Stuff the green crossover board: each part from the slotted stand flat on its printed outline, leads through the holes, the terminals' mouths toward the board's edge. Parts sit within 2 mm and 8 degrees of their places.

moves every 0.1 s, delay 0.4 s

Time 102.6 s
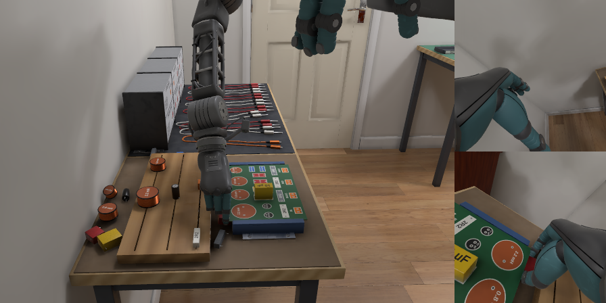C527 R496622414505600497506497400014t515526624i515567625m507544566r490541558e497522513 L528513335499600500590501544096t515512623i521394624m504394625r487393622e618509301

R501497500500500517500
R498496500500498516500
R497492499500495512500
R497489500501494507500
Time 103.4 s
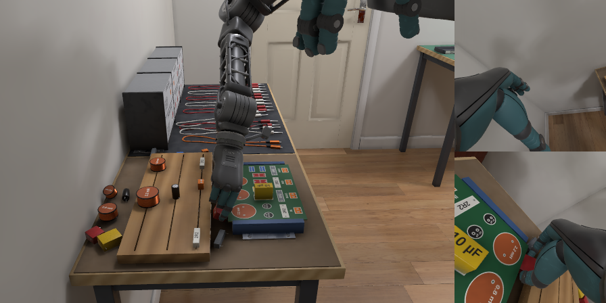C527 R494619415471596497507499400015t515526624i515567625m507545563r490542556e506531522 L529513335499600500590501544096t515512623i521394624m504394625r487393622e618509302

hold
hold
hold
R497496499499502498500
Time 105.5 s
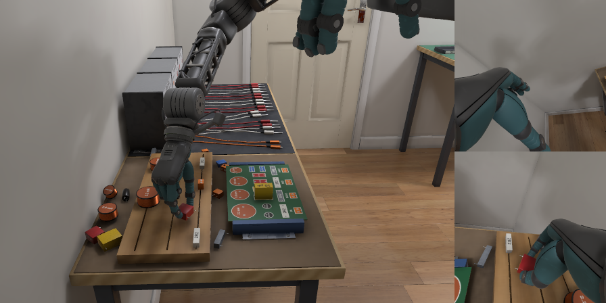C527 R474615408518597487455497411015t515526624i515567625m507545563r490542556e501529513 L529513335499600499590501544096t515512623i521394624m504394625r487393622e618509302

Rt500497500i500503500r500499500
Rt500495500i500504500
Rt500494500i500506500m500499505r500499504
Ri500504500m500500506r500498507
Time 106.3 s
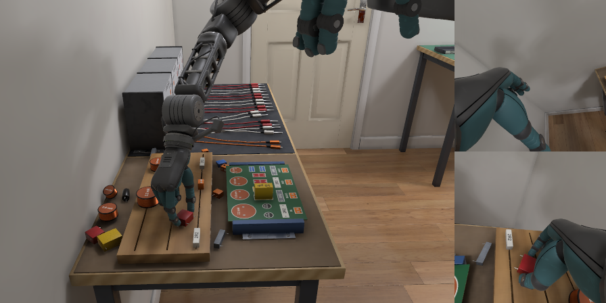C527 R474618409519597487455497411024t515520624i515574625m507544567r490541559e501530512 L529513335499600500590501544096t515512623i521394624m504394625r487393622e618509302

hold
Rm500500501
hold
R500497500499500499500t500499500i500501500
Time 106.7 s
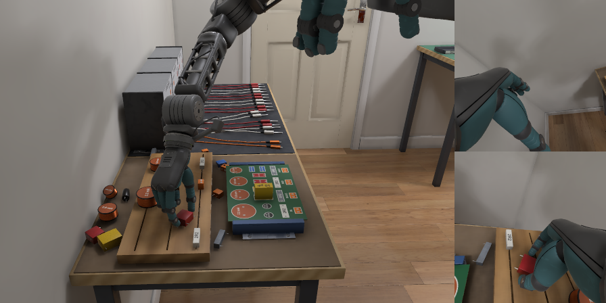C527 R474618409519597487455497411025t515519624i515575625m507544574r490540566e501530512 L529513335499600500590501544096t515512623i521394624m504394625r487393622e618509301

R500490500498500496500
R498488501497500493500
R497491502495500489500
R497496502493500486500
R498498501492500484500
R498499501492499483500
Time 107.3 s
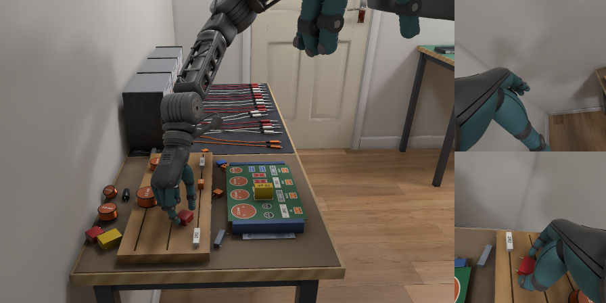C527 R474615408523596485455497411026t515519624i515575625m507544574r490540566e501528513 L529513335499600500590501544096t515512623i521394624m504394625r487393622e618509301

R497498501492499483500
R497498500492499484500
R498499500492500486500
R499501501494500489500
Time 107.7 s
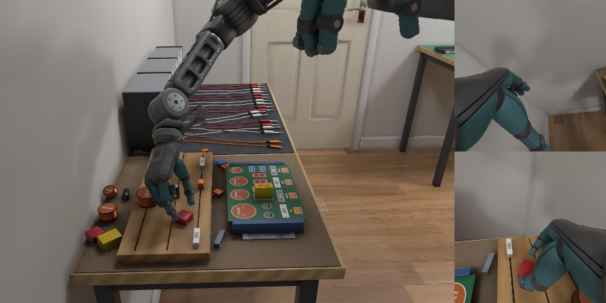C527 R474613409543587477455498411026t515519624i515575625m507544574r490540566e503532512 L529513335499600500590501544096t515512623i521394624m504394625r487393622e618509301

R499504501496500492500
R499504500
R500503500499500498500
hold
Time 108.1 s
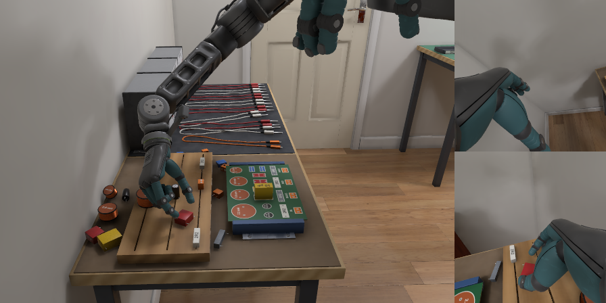C527 R474612409559574469455498411026t515519624i515575625m507544574r490540566e506538507 L529513335499600499590501544096t515512623i521394624m504394625r487393622e618509302

hold
hold
R499505500500500501500
R499510501499500501500
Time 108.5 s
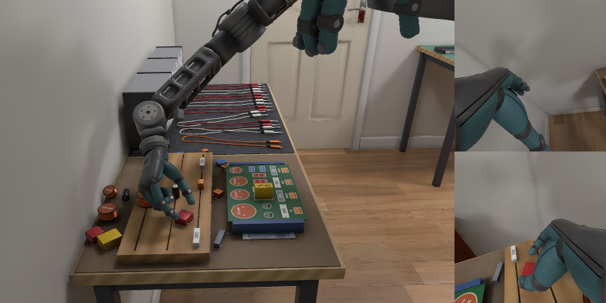C527 R474613409563571467455498411026t515519624i515575625m507544574r490540566e507539505 L529513335499600500590501544096t515512623i521394624m504394625r487393622e618509302

R500513501
R500511501
R500506500
hold
hold
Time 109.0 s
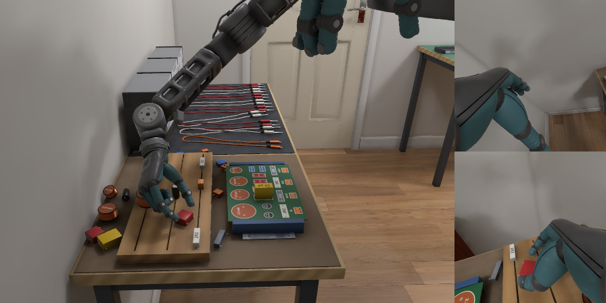C527 R473616409562571467455497411026t515519624i515575625m507544574r490540566e508541503 L529513335499600500590501544096t515512623i521394624m504394625r487393622e618509302

Rt500505500i500495500
hold
Ri500495500
Rt500504500i500495500
Ri500495500
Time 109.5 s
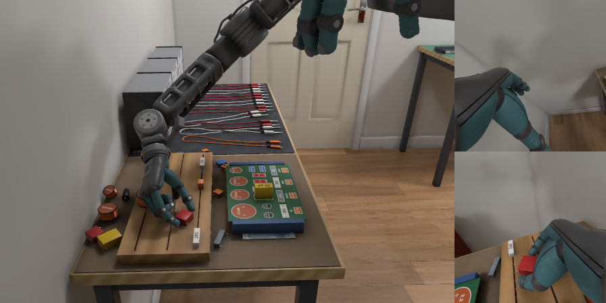C527 R473618409562571466455497411026t515519624i515575625m507544574r490540566e508541502 L529513335499600500590501544096t515512623i521394624m504394625r487393622e618509302

Rt500503500
Ri500497499
Rt501508498i501492498m500500498r500500498
Rt501513496i502487496m500500497r500500497
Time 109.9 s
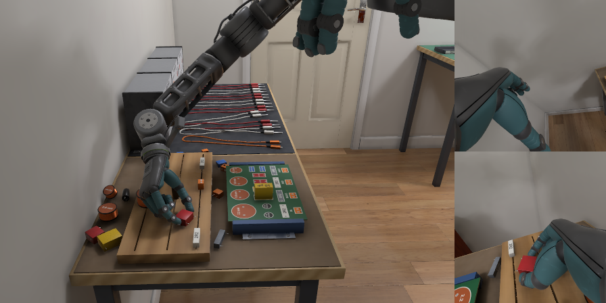C527 R473618409562571467455497411017t515524624i515569625m507544574r490540566e508541502 L529513335499600500590501544096t515512623i521394624m504394625r487393622e618509302

Rt501513497m500500497
R500498500t501513497i502486497m500500497r500500497
R500493500m500500497r500500497e496494506
R500489500m500500497
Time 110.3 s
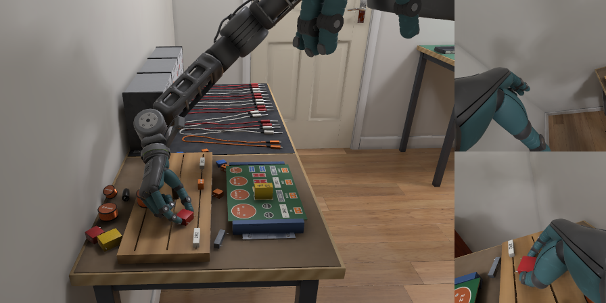C527 R473618409562571467455497411015t515526624i515567625m507544572r490540564e508541502 L529513335499600500590501544096t515512623i521394624m504394625r487393622e618509301

R499489500t501514497m500500497r500501497
R500492500
Rm500500497r500501497
hold
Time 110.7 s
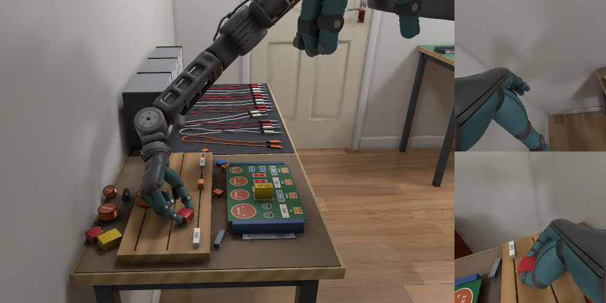C527 R473616409562571467455497411015t515526624i516566625m507544569r490540560e507540504 L529513335499600500590501544096t515512623i521394624m504394625r487393622e618509301

Rm500500497r500501498
hold
R500498500
R502490501501501502500m500501499r500501499
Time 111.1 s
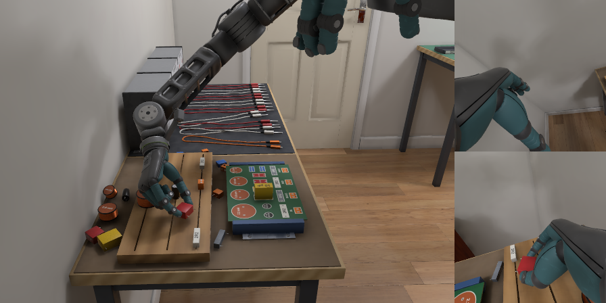C527 R473614410562571467455497411015t515526624i516567626m507544565r490542557e506539505 L529513335499600500590501544096t515512623i521394624m504394625r487393622e618509301

R504482503503503504500
R509483508507506507500
R514490511509509509500
R517496512510510510500
R516498511509509510500
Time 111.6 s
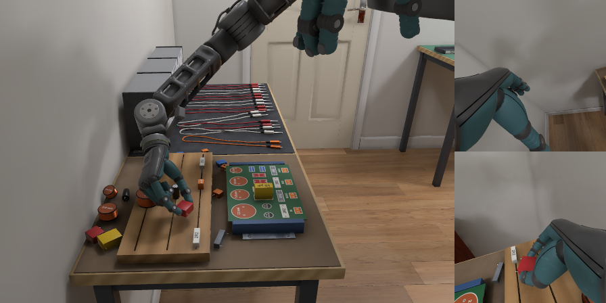C527 R474610410559573467454497411015t515526624i516567626m507545563r490543556e506537510 L529513335499600500590501544096t515512623i521394624m504394625r487393622e618509302

R514498510508508509500
R513499508507507508500
R513499507506506507500
R513500506507506507500
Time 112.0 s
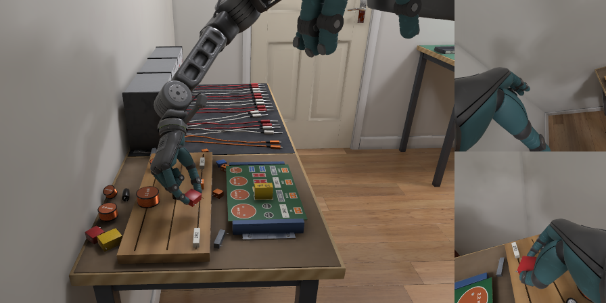C527 R479608414545585471443501418015t515526624i516567626m507545563r490543555e503526522 L529513335499600500590501544096t515512623i521394624m504394625r487393622e618509301

R515500508509508509500e523521516
R517500510511511511500e528526516
R518500512512512513500
R517498512513511513500
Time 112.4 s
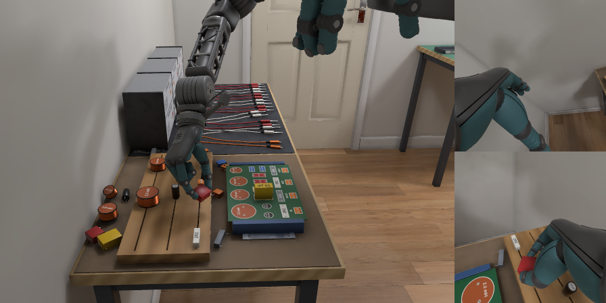C527 R484608418533591475436502423015t515526624i516567626m507545563r490543555e503522527 L529513335499600500590501544096t515512623i521394624m504394625r487393622e618509301

R517498511513511512500
R518499511514511511500
R519500511515511510500
R518500511515511510500
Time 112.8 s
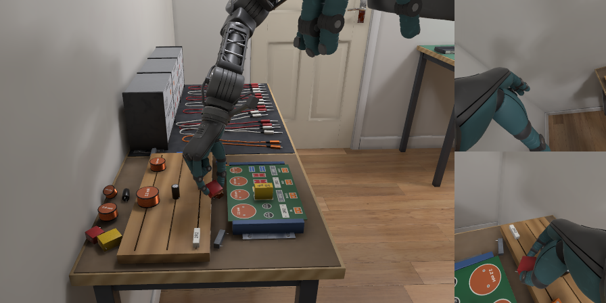C527 R490608423514598487424502435015t515526624i516567626m507545563r490543555e513531532 L529513335499600500590501544096t515512623i521394624m504394625r487393622e618509301

R518500511515511509500
R518500511516511508500
R517500511516511507500
R517501510517511507500
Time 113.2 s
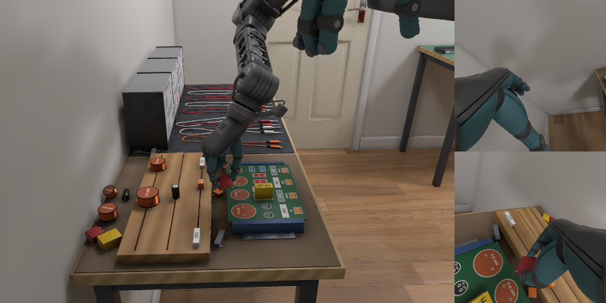C527 R497607428499600505415502448015t515526624i516567626m507545563r490543555e516538529 L529513335499600500590501544096t515512623i521394624m504394625r487393622e618509302

R517501511517511506500e505517473
R517501510517511506500e505516472
R515501511517511506500e506515472
R516501509516510505500e513517474
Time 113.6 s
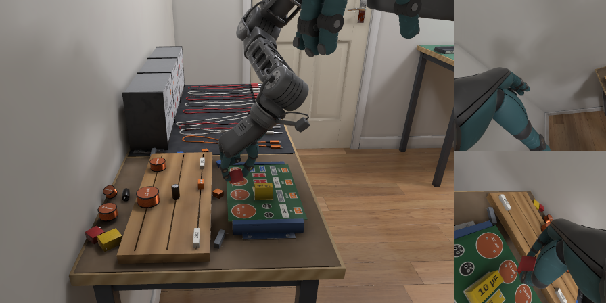C527 R503607434491596526407502463015t515526624i516567626m507545563r490543555e519545521 L529513335499600499590501544096t515512623i521394624m504394625r487393622e618509301

R513500504512508504500e539527484
R510500504510506503500e560532493
R509502507509506502500e559527495
R506501507508505502500e547518493
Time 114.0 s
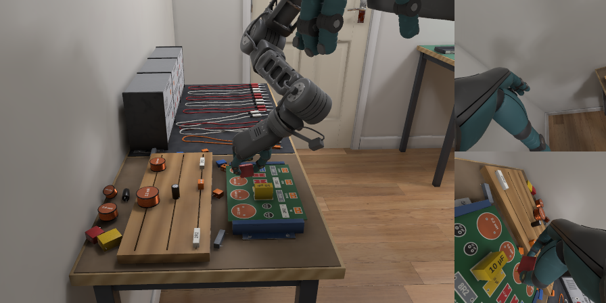C527 R510608439490587549403501478015t515526624i516567626m507545563r490543555e523551510 L529513335499600499590501544096t515512623i521394624m504394625r487393622e618509302

R505501505507505503500e543514490
R508504506509506503500e547513485
R511508507510506503500e546510483
R508513505508505503500t502513497i501487496e534506486
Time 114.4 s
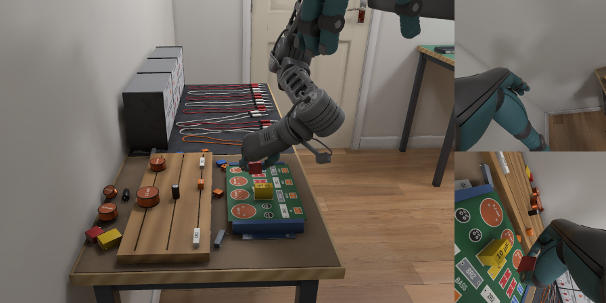C527 R513607442492580560401500486015t515526624i516567626m507545563r490543555e544562507 L529513335499600500590501544096t515512623i521394624m504394625r487393622e618509302

R503514503e517502491
R500511501
R500505500
R500502500500500500500
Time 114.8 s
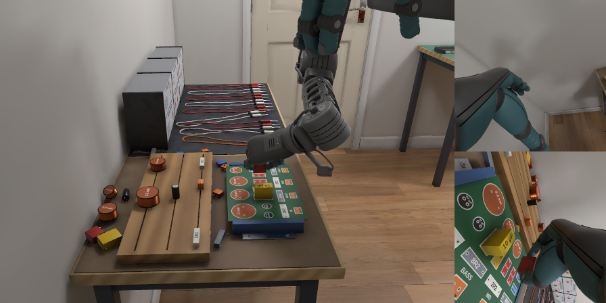C527 R517610445495572570400498495015t515526624i515567626m507545563r490543555e561566502 L529513335499600499590501544096t515512623i521394624m504394625r487393622e618509302

hold
hold
hold
R500501500501499499500
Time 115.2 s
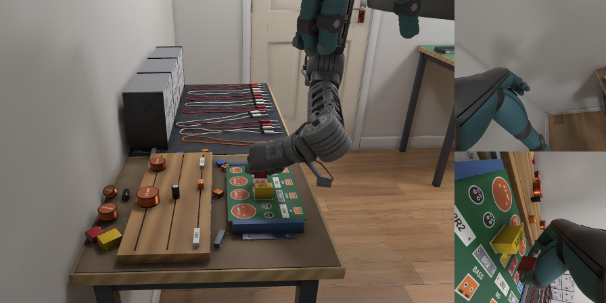C527 R517613445495571570400497495015t516526624i515566625m507545563r490543555e563566501 L529513335499600500590501544096t515512623i521394624m504394625r487393622e618509302

R500503501502499497500
R499503501502499497500
R499503501501500497500
hold
R500502501
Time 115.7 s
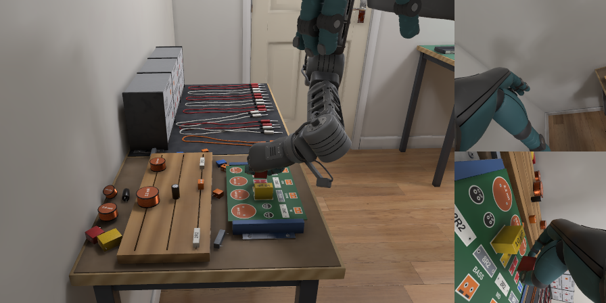C527 R517613445495570571400498495015t516526624i515566625m507545563r490543555e562566501 L529513335499600500590501544096t515512623i521394624m504394625r487393622e618509302

R500502500
R500502500
R500502500t500514496
R500502500
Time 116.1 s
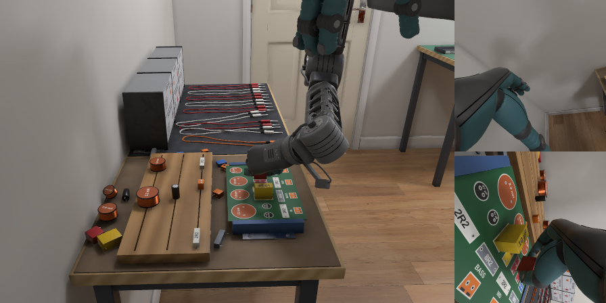C527 R517614445497569572400501494015t516526624i515566625m507545563r490543555e562566500 L529513335499600500590501544096t515512623i521394624m504394625r487393622e618509302

R500502500
R500502500
hold
hold
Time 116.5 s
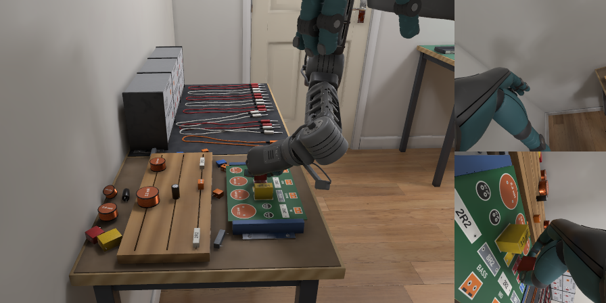C527 R517615445497569572400501494015t516526624i515567625m507545563r490543555e562566500 L529513335499600500590501544096t515512623i521394624m504394625r487393622e618509302

hold
R500502500
R500503500
R500504500
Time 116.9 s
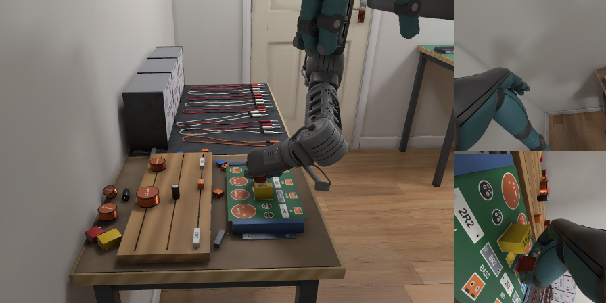C527 R517616445497569572400501494015t515526624i515567625m507545563r490543555e562566500 L529513335499600500590501544096t515512623i521394624m504394625r488393622e618509302

R500503500t500510498i502490497
R500502500t500503499i501496499
Rt500499500i500501500
Rt500497500i500503500
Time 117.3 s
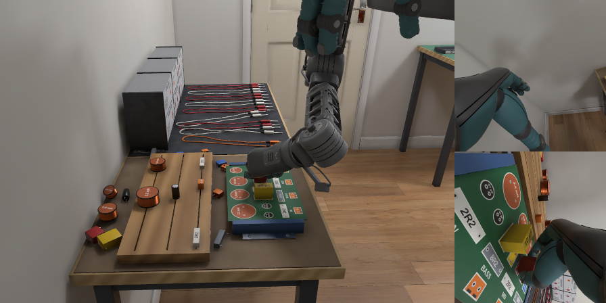C527 R517617445497570572400501494015t515526624i515567625m507545563r490543555e562566500 L529513335499600500590501544096t515512623i521394624m504394625r487393622e618509302

Rt501496500i500505500
Rt500494500i500507500m500499505r500498504
Rt500496500i500505500m500499506r500497506
Rt500498500i500502500m500500506r500498508
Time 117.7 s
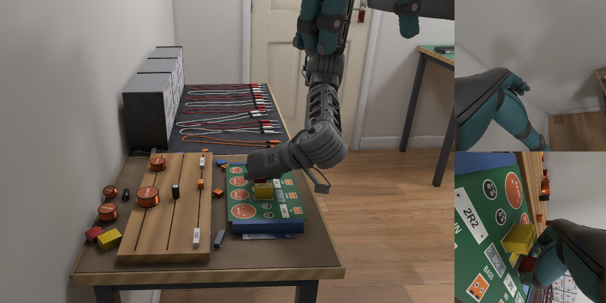C527 R517617445497570572400501495017t515524624i515568625m507545563r490543555e562566500 L529513335499600500590501544096t515512623i521394624m504394625r487393622e618509302

Rm499500506
Rm499500505r500500504
hold
Rm500500502r500500502
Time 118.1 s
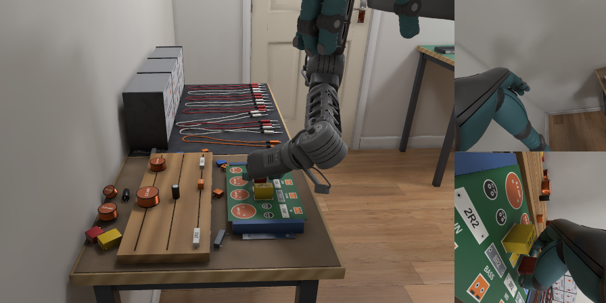C527 R517618445497570572400501494025t515519624i515575625m507544568r490541560e562566500 L529513335499600500590501544096t515512623i521394624m504394625r487393622e618509302

hold
hold
R500491500t500491500i500510500
R500481500
R496469499499499500500
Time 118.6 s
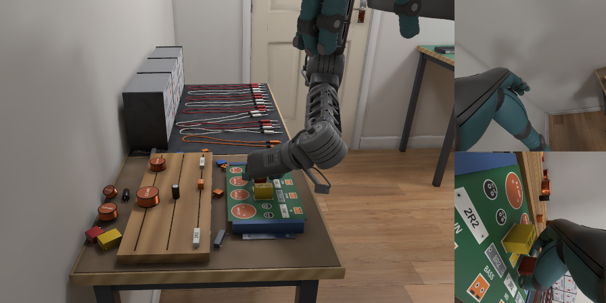C527 R517618445497570572400501494025t515519624i515574625m506544574r490541566e562566500 L529513335499600500590501544096t515512623i521394624m504394625r487393622e618509302

R489465497496498499500i500502500e503500503
R472473493491497499500e500500502
R457487489485496498500e492500502
R447496488482495498500e482498504
R445499488481495497500e480497504
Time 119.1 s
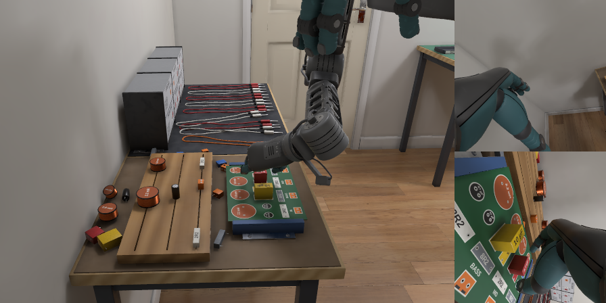C527 R516609445496570571400502493039t515510624i515584625m506544574r490541566e562566502 L529513335499600500590501544096t515512623i521394624m504394625r487393622e618509302

R446502488481495497500e480497504
R445503487481495497500e479497503
R445502488481495498500
R445501488480495498500
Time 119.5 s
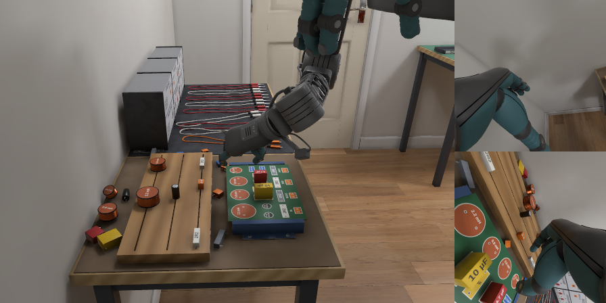C527 R499604440495583555401503487039t515510624i515584625m506544574r490541566e557565503 L529513335499600500590501544096t515512623i521394624m504394625r487393622e618509301

R446502488480495497500
R447504489481495497500
R451506490483495498500
R459509492485496499500
